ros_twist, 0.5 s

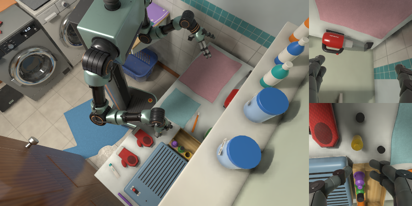R 406 -321 985, 18 -2 -98, 33 94 4, 32, tips 0 -25 145, 12 24 147, -12 25 146. L 520 240 1146, 76 0 -64, -1 100 0, 126, tips 0 75 145, 12 -74 147, -12 -74 147. Base. Camera 433 -559 2033, -12 35 -93, 94 33 0

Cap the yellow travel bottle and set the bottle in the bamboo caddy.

right_twist: {linear: {x: -0.132, y: 0.057, z: -0.042}, angular: {x: 0.01, y: 0.06, z: 0.12}}
right_gripper: {position: 0.033}
right_thumb: {thumb_x: 0.000, thumb_y: 0.000, thumb_z: 0.000}
right_index: {index_x: 0.000, index_y: 0.000, index_z: 0.000}
right_middle: {middle_x: 0.000, middle_y: 0.000, middle_z: 0.000}
left_twist: {linear: {x: 0.000, y: 0.001, z: 0.000}, angular: {x: 0.00, y: 0.00, z: 0.00}}
left_gripper: {position: 0.126}
left_thumb: {thumb_x: 0.000, thumb_y: 0.000, thumb_z: 0.000}
left_index: {index_x: 0.000, index_y: 0.000, index_z: 0.000}
left_middle: {middle_x: 0.000, middle_y: 0.000, middle_z: 0.000}
cmd_vel: {linear: {x: 0.000, y: 0.000}, angular: {z: 0.000}}
